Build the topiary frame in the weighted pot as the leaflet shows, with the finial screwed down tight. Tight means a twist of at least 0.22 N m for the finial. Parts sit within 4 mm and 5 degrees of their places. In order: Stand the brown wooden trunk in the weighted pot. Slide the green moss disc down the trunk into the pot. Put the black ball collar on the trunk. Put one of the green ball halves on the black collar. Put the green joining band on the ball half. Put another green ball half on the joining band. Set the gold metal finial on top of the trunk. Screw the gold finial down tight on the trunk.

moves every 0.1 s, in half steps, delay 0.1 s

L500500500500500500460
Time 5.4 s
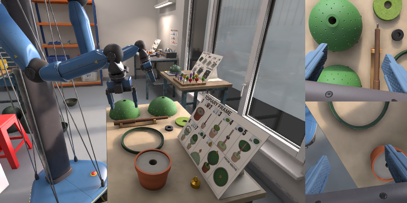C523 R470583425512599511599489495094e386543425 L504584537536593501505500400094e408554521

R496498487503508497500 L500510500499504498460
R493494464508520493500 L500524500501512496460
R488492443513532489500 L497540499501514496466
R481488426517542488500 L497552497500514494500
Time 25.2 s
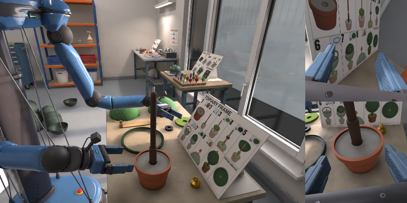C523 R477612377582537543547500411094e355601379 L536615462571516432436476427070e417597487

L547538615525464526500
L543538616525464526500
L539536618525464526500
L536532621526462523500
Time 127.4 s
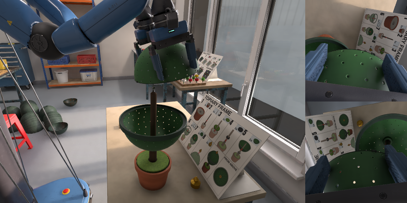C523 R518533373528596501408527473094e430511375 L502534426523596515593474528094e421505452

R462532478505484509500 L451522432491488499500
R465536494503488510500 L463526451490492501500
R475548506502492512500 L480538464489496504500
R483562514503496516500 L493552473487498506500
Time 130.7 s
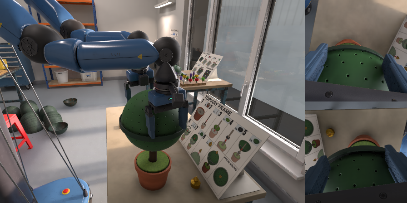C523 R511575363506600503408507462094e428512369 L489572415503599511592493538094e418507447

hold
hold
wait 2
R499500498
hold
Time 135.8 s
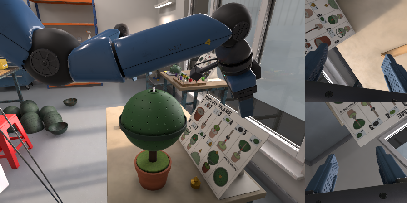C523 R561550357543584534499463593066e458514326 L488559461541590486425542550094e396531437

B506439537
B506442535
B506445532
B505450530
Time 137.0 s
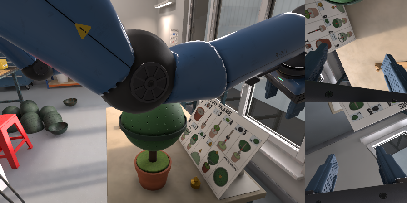C523 R586550356533584543477463590066e493514301 L490559440543590496415542531094e406531394

hold
hold
hold
hold
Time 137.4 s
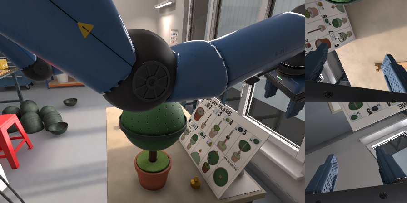C523 R586550357533584543476463590066e494514301 L490559441543590496415542531094e406531394

hold
R500504500 L500502500
R498512501e500512500 L498512501e500512500
R498524501e500528500 L498526501e500528500
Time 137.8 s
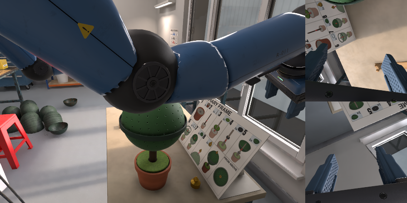C523 R586550356533584543476463590066e493514301 L490560440543590496415542531094e406531394

R500534500e500538500 L500536500e500538500
R500544500e500540500 L500544500e500540500
R500550500e498540501 L500550500e497542499
R500546500e500540500 L500546500e499540498
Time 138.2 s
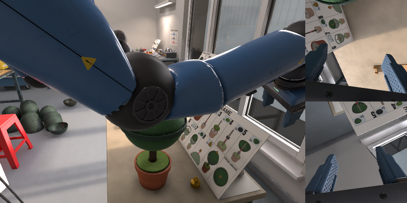C523 R586558357533584543476463590066e493522301 L490568440543590496415542531094e406539394

R500538500e500540500 L499540498e500540500
R500536500e500540500 L499538498e500540500
R500538500e500540500 L498538501e500540500
R500540500e500540500 L498538501e500540500
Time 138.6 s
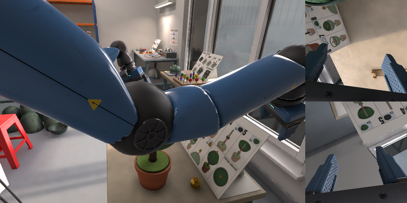C523 R586568357533584543476463590066e493531301 L490578440543590496415542531094e406548393

R499540498e500540500 L500540500e500540500
R499538498e500540500 L500540500e500540500
R500536500e500540500 L500536500e500540500
R498536501e500540500 L499536498e500540500
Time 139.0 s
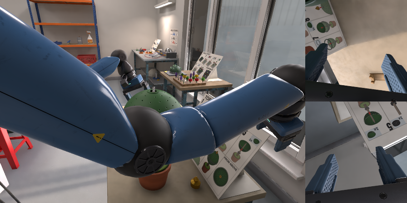C523 R586577357533584543476463590066e493540301 L490587440543590496415542531094e406557393

R498538501e500540500 L499538498e500540500
R500540500e500540500 L500540500e500540500
R500536500e500540500 L500536500e501540502
R500528500e502540499 L500528500e503538501
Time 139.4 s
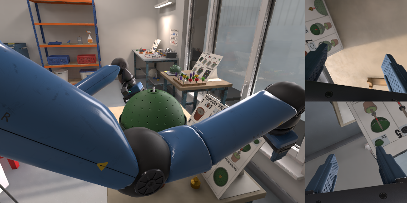C523 R586586357533584543476463590066e493549301 L490595440543590496415542531094e406566393

R500516500e502526499 L500516500e503526501
hold
hold
hold
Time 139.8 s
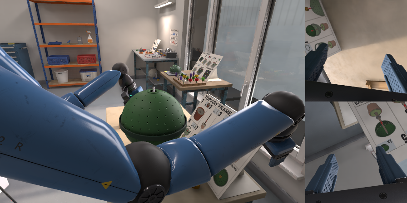C523 R586590357533584543476463590066e494554301 L490599440543590496415542531094e406572394

hold
hold
R486518509510520512500 L487506500491484497500
R468538518522542523500 L474512498479464494500
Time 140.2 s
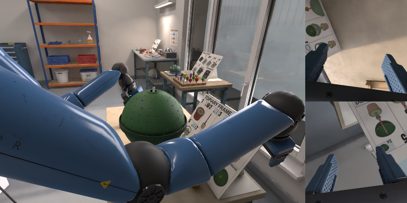C523 R586590357533584543476463590066e494554301 L490599440543590496415542531094e406571394

R454552527533560532500 L461516497470450493500
R449560531539572538500 L455518495463442491500
R445564532540576542500 L453520496459438490500
R443564533544576545500 L453520496457436490500
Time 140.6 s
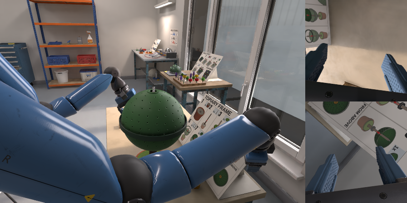C523 R577601362534581548525443579066e485561301 L482603440550586494414549489094e398575390

R441564531544576547500 L453518496455438491500
R440562529544574547500 L452518494455438491500
R439560527544572547500 L452518494456438493500
R437560526545572549500 L452516494453438492500
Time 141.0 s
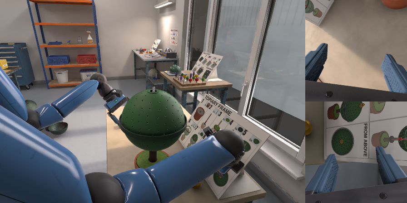C523 R564615369536576554578444528066e473569299 L472607439560580492436542435094e387580383

R434558525545572551500 L450516495453438492500
R436556522545568549500 L452518494453440492500
R445546517539556542500 L461514496460450492500
R456534514532542534500 L469510495468462493500
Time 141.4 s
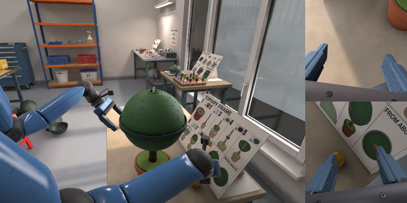C523 R550628375539571559591479465066e462575296 L461611438568573495477514404094e379582375

R477518507519524519500 L482504497482480497500
R494506502 L496502499
hold
hold
